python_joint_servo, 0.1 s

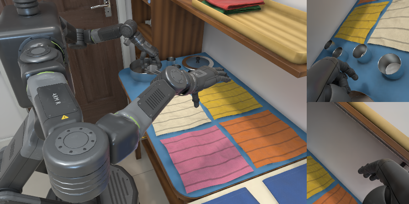R joints 90 85 -95 128 -144 29 -125, 478 -280 1022, 47 17 -86, 81 29 50, 96, tips 15 -12 123, 21 106 124, 4 106 125, -13 107 122, -28 104 102. L joints 27 48 -28 113 52 -69 5, 457 225 851, 0 0 -100, -84 54 0, 44, tips 15 -6 124, 15 -87 125, 6 -44 74, -10 -40 66, -21 -39 59. Torso joints 292. Base. Camera 105 -822 1470, 26 75 -61, 94 -35 -3
right.servo_j([1.573, 1.479, -1.651, 2.226, -2.516, 0.498, -2.173])
right.gripper.move(0.096)
right.move_thumb(0.015, -0.012, 0.123)
right.move_index(0.021, 0.106, 0.124)
right.move_middle(0.004, 0.106, 0.125)
right.move_ring(-0.013, 0.107, 0.122)
right.move_little(-0.028, 0.104, 0.102)
left.servo_j([0.471, 0.829, -0.493, 1.964, 0.915, -1.211, 0.080])
left.gripper.move(0.044)
left.move_thumb(0.015, -0.006, 0.124)
left.move_index(0.015, -0.087, 0.125)
left.move_middle(0.006, -0.044, 0.074)
left.move_ring(-0.010, -0.040, 0.066)
left.move_little(-0.021, -0.039, 0.059)
torso.move(0.292)
base.move(0.000, 0.000, 0.000)

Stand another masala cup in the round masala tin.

right.servo_j([1.573, 1.479, -1.652, 2.226, -2.516, 0.497, -2.173])
left.servo_j([0.532, 0.751, -0.565, 1.962, 0.905, -1.247, 0.043])
left.move_little(-0.021, -0.039, 0.060)
